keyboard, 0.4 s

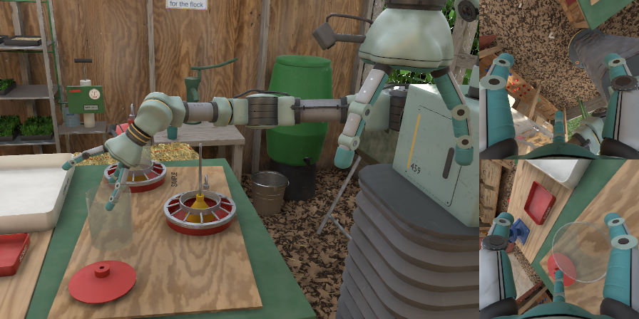R -335 442 891, -62 77 -16, 74 64 19, 142, tips 0 -82 147, 71 41 147, -71 41 146. L 183 149 443, 0 100 0, -15 0 99, 142, tips 0 82 147, 71 -41 147, -71 -41 147. Base. Camera 616, 2 37 93, 100 -5 0

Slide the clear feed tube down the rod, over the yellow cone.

R> f5
